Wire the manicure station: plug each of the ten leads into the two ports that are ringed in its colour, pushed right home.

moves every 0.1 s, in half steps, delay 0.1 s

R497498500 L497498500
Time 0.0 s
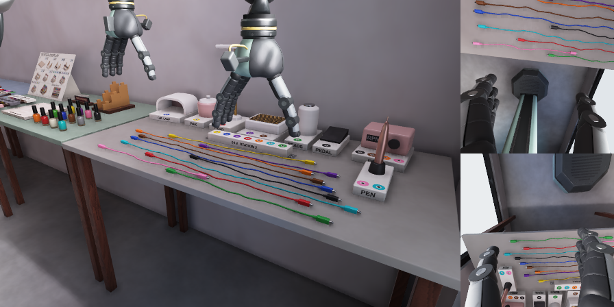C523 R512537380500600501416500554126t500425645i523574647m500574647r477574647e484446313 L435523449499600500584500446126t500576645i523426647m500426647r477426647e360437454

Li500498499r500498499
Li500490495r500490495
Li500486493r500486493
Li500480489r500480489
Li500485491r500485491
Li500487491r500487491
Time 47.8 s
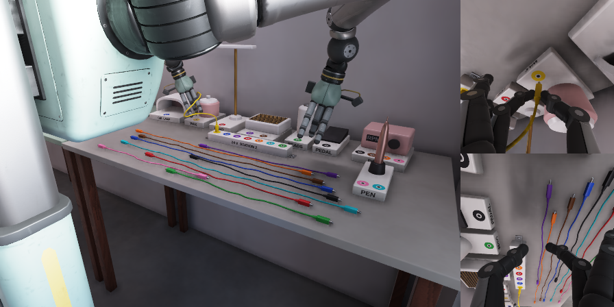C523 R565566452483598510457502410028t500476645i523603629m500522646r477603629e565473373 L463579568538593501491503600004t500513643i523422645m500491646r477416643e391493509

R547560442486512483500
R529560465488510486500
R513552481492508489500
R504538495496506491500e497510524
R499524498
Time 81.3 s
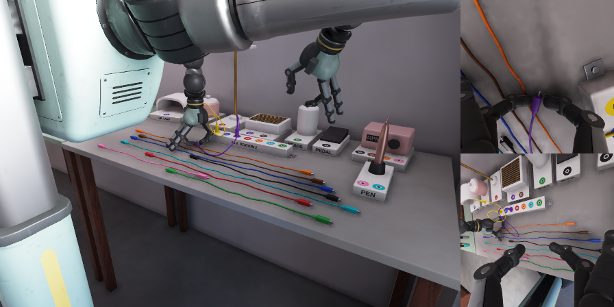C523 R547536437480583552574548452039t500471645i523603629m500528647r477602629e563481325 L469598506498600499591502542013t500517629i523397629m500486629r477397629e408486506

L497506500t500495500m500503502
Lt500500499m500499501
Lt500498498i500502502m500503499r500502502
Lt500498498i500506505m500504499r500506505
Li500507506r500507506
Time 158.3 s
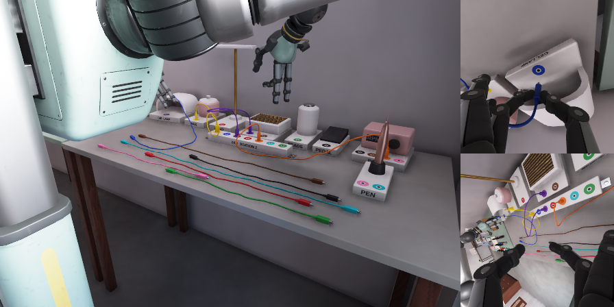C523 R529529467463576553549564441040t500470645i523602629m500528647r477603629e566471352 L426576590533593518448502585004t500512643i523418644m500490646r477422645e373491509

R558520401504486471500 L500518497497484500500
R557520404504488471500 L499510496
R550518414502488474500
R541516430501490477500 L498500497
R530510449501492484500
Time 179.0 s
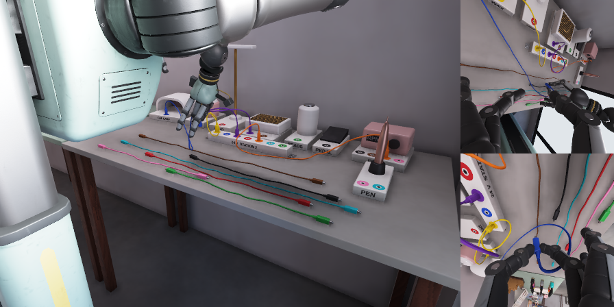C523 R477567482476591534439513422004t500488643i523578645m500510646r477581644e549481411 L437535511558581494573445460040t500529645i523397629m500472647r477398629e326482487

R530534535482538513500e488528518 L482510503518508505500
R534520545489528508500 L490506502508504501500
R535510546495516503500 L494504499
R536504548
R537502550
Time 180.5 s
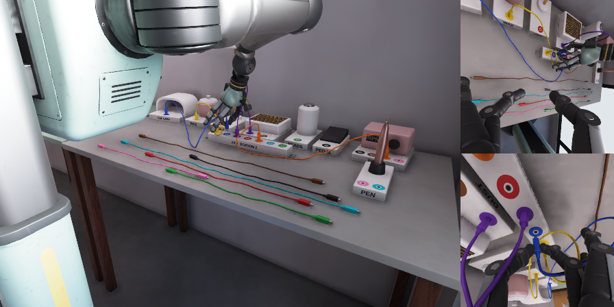C523 R500576513476593529420498440004t500488643i523578645m500510646r477581644e538488423 L433538513556583500572452450040t500529645i523397629m500472647r477398629e324484485

hold
hold
hold
hold
R500504497493496507500
R500508497488492514500
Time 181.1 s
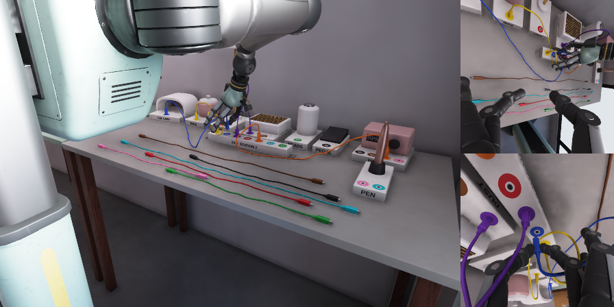C523 R500577514476593528420497440004t500488643i523578645m500510646r477581644e537488423 L433538513556583500572452450040t500529645i523397629m500472647r477398629e324484485

R502510499490494510500
R500508500
R500508497
R499510496
R502514496
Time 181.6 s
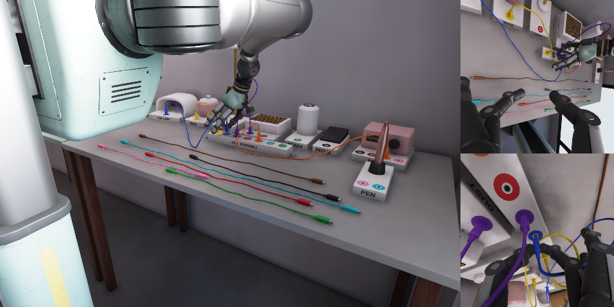C523 R500580514470593522422489438004t500488643i523578645m500510646r477581644e534490426 L433538513556583500572452450040t500529645i523397629m500472647r477398629e324484485

R502516496
R502520496
R501522494
R502520496
R502520496
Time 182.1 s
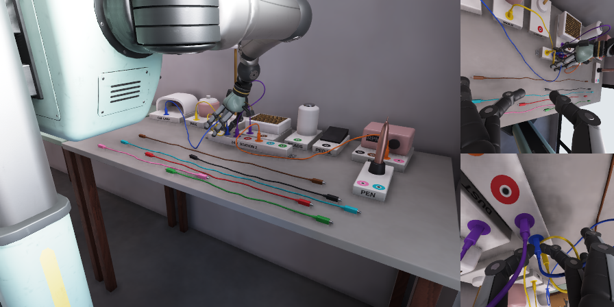C523 R500582514469592522422489438004t500489643i523578645m500510646r477581644e534492426 L433538512556583500572452450040t500529645i523397629m500472647r477398629e324483485

hold
hold
hold
hold
R502506496
R500498497
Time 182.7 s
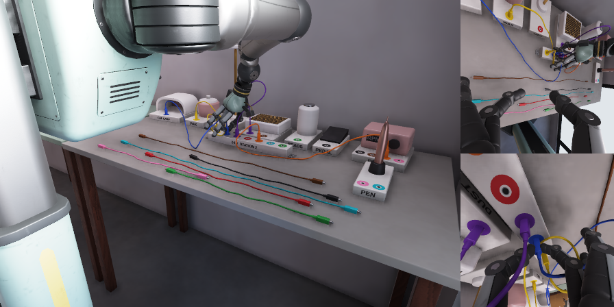C523 R500582514469592522423489438004t500489642i523578645m500511646r477581644e533492426 L433538512556583500572452450040t500529645i523397629m500472647r477398629e325483485

R500496497
R500496497
R500496497
hold
hold
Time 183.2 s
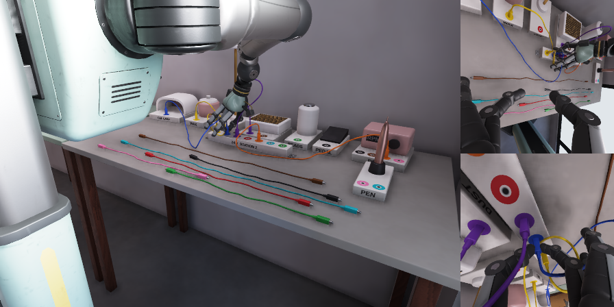C523 R500582514470593522422489438004t500489643i523578645m500510646r477581644e533492426 L433538513556583500572452450040t500529645i523397629m500472647r477398629e324484485

hold
hold
R502494499
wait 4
Rt500533477i500502499m500451456r500501499
Rt500517490i500511494m500469479r500509495
Rt500493500i500520488m500502497r500517489
Rt500482502i500518489m500517500r500517488
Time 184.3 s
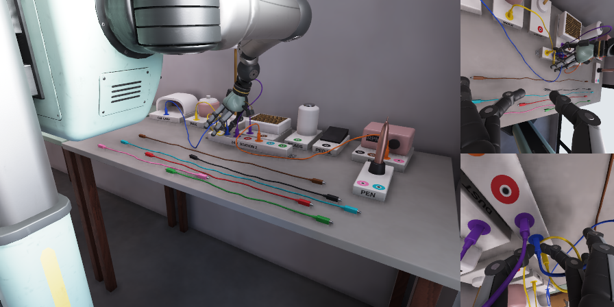C523 R500582514469593521422489438005t500488643i523583642m500511646r477586642e533492426 L433538513556583500572452450040t500529645i523397629m500472647r477398629e324484485

Rt500481502i500513491m500520501r500514489
Rt500484502i500508493m500519502
Rt500493501m500507501
Rm500501500
Rm500498500
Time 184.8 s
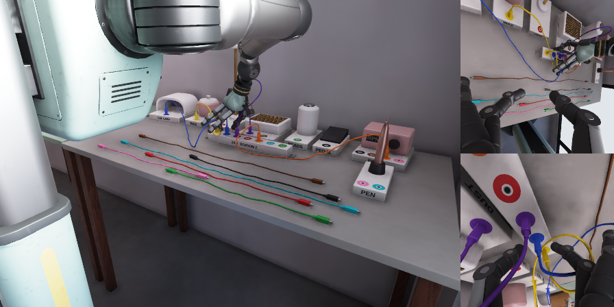C523 R500581514470593522422489438043t500470645i523601630m500530646r477602629e533491426 L433538513556583500572452450040t500529645i523397629m500472647r477398629e324484485

Rt500501500
R499492496
R501476494e500482500
R505454494e505468497
R508430494
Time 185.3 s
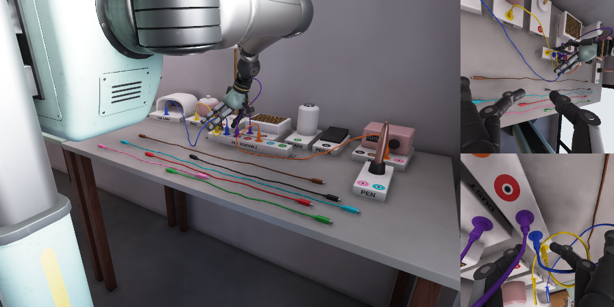C523 R500577514470593522422489438040t500470645i523602629m500528646r477603629e535487425 L433538513556583500572452450040t500529645i523397629m500472647r477398629e324484485

R509412496
R509400499
R506402501
R503414500
R500424497
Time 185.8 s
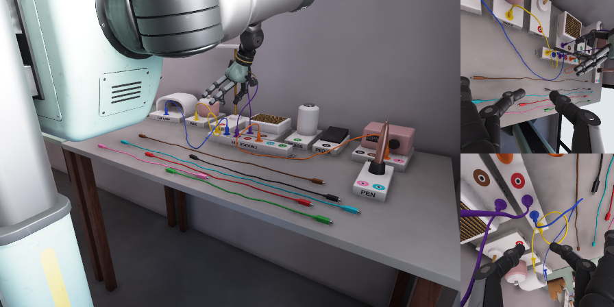C523 R502554514470593522422489438040t500470645i523602629m500528646r477603629e535476423 L433538513556583500572452450040t500529645i523397629m500472647r477398629e324484485

R499426496
R500428497
R500426497
R500440497
R500468497
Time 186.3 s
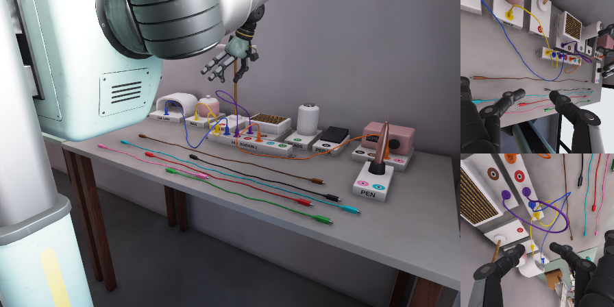C523 R502533514469593522422489438040t500470645i523602629m500528646r477603629e532464422 L433538513556583500572452450040t500529645i523397629m500472647r477398629e324484485

hold
hold
hold
hold
R500500493
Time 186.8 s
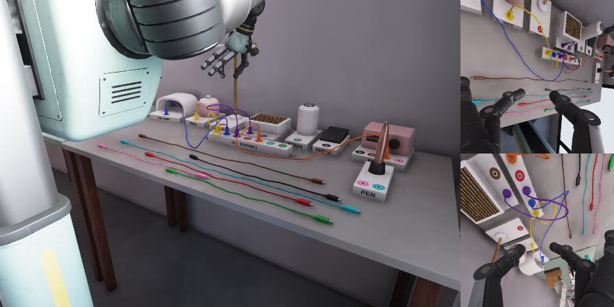C523 R502533514469593522422489438040t500470645i523602629m500528646r477603629e531463422 L433538513556583500572452450040t500529645i523397629m500472647r477398629e324484485

hold
hold
R500500497
hold
hold
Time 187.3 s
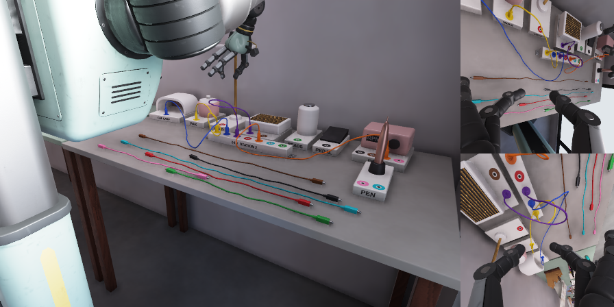C523 R502533514469593522422489438040t500470645i523602629m500528646r477603629e532464422 L433538513556583500572452450040t500529645i523397629m500472647r477398629e324484485

hold
hold
hold
R513498484508488497500 L494510502492486506500t500499500m500502500
R528496470514474492500 L485524510483472514500t500496500m500505500
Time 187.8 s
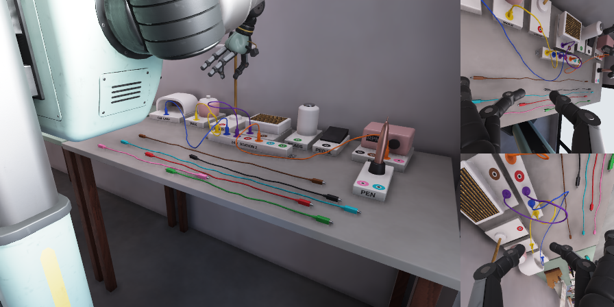C523 R502533513470593522423490437040t500470645i523602629m500528646r477603629e532464422 L433538513555583500573452451040t500529645i523397629m500472647r477398629e324484485

R545496456522460487500e551484447 L480536517473456521500t500495500m500506500
R557496443527448483500 L472548522470442526500t500495500
R572494428529444479500 L462564529469436529500t500497499i500501501m500505498r500501501e533484526
R584494417528442478500 L454578535472432530500t500499500i500500501m500501500r500499500
R588494414528442478500 L452580539477430530500t500499500
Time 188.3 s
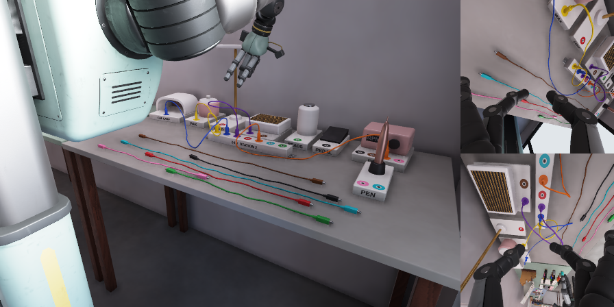C523 R517532500473591531457517411040t500470645i523602629m500528646r477603629e547460404 L424552520536593499593464504028t500524645i523398629m500479646r477398629e331481490

R591494414529442475500 L450586537480428531500
R588496414526444474500e540494394 L460586533485430528500
R587496415525444473500e531496395 L463588528490432527500i500499499
R590494415527444472500e526504394 L475580520494440526500i500498498
R591494414527444469500e520512396 L485568510496450522500
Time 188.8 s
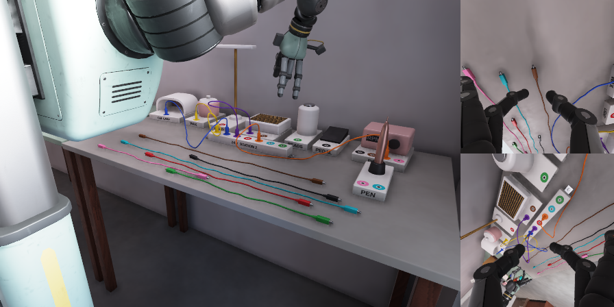C523 R545531475476588542520546414040t500470645i523602629m500528646r477603629e562459368 L411578529507600498572496569028t500524645i523399631m500478647r477397629e344483499

R590494412527444469500e514518398 L495552503499464516500
R585496416524446468500e512534409 L500536500501476509500
R576496427521452471500 L500522497501488504500
R560496443517462476500 L499510498
R543494457513474481500e502528462 L500504500
